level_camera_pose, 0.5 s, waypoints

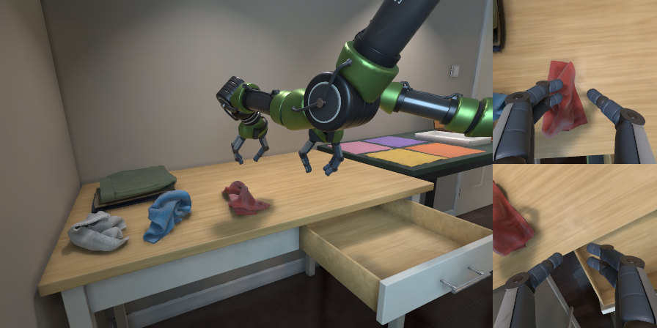R 195 226 757, -10 97 24, 100 10 2, 36, tips 0 -27 146, 12 26 147, -12 26 147. L -4 219 888, -17 90 40, 97 7 24, 36, tips 0 27 145, 12 -26 146, -12 -26 147. Base. Camera 1184, -1 26 97, 100 5 0
R549556439490597524600510502036t500500500i500500500m500500500 L499555472483590540597507524036t500500500i500500500m500500500 B500500500

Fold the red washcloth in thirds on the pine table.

R547557440490597524600509502036i500499500 L498556473484590539597507524036 B574569501
